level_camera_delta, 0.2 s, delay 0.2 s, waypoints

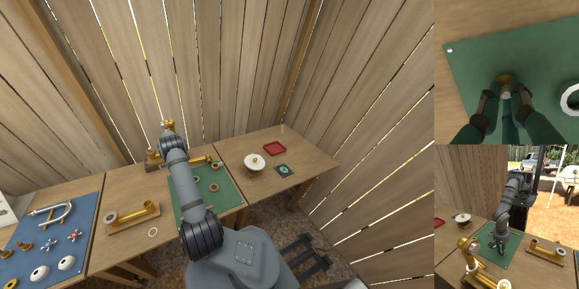R -245 783 561, -1 100 1, 59 0 80, 14. Base. Camera 810, 0 66 75, 100 0 0

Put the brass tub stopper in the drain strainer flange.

R500490500500500500495 B500500500
